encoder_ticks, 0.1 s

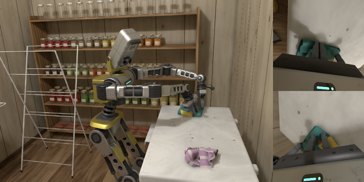R joints 90 -12 -102 55 -100 58 -70, 545 166 884, 38 25 -89, -52 -74 -43, 20. L joints 90 46 -100 62 -68 70 26, 575 293 883, 11 -33 -94, 22 -91 35, 3. Torso joints 368. Base. Camera 724 -1401 1535, -35 89 -30, 93 36 -4
3072,1908,885,2679,905,2711,1257,20,3077,2567,910,2755,1279,2848,2341,3,368,0,0,2048

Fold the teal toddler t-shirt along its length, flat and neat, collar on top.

3067,1909,882,2679,900,2705,1263,20,3077,2567,910,2755,1280,2848,2341,5,368,0,0,2048
